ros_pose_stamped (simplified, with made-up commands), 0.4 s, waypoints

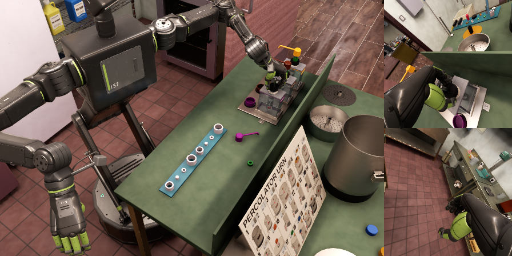R 541 -396 264, 1 0 -100, 93 -37 1, 50, tips 15 14 124, 21 79 125, 4 80 125, -12 80 122, -27 82 109. L 378 537 159, 0 1 -100, -38 -93 -1, 35, tips 15 -21 124, 24 -71 126, 7 -71 125, -10 -40 65, -21 -39 59. Base. Camera 1016 -423 1066, -54 43 -73, 63 78 -1
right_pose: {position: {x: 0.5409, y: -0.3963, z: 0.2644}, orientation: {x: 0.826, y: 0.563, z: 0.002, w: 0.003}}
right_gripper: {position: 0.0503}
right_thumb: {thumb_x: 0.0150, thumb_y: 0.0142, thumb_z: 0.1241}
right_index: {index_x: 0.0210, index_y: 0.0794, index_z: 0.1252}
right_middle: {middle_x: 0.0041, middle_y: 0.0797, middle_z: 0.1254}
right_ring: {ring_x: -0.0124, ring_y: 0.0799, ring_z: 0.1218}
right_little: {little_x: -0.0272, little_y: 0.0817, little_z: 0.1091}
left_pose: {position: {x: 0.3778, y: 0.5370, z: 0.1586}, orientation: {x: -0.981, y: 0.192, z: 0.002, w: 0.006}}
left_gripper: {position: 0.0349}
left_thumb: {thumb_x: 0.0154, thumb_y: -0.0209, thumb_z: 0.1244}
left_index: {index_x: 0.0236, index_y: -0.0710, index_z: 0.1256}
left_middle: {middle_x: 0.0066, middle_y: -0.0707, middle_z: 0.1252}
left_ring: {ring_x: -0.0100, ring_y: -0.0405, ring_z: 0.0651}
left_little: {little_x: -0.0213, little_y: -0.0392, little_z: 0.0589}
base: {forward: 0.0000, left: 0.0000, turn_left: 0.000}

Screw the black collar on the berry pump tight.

right_pose: {position: {x: 0.5411, y: -0.3963, z: 0.2642}, orientation: {x: 0.826, y: 0.563, z: 0.002, w: 0.003}}
right_gripper: {position: 0.0506}
right_thumb: {thumb_x: 0.0151, thumb_y: 0.0148, thumb_z: 0.1245}
right_index: {index_x: 0.0209, index_y: 0.0797, index_z: 0.1252}
right_middle: {middle_x: 0.0040, middle_y: 0.0795, middle_z: 0.1254}
right_ring: {ring_x: -0.0125, ring_y: 0.0806, ring_z: 0.1217}
right_little: {little_x: -0.0271, little_y: 0.0818, little_z: 0.1091}
left_pose: {position: {x: 0.3784, y: 0.5366, z: 0.1565}, orientation: {x: -0.922, y: 0.386, z: 0.002, w: 0.002}}
left_gripper: {position: 0.0180}
left_thumb: {thumb_x: 0.0173, thumb_y: -0.0488, thumb_z: 0.1164}
left_index: {index_x: 0.0220, index_y: -0.0559, index_z: 0.1215}
left_middle: {middle_x: 0.0058, middle_y: -0.0566, middle_z: 0.1201}
left_ring: {ring_x: -0.0099, ring_y: -0.0405, ring_z: 0.0611}
left_little: {little_x: -0.0205, little_y: -0.0397, little_z: 0.0554}
base: {forward: 0.0001, left: -0.0001, turn_left: 0.000}
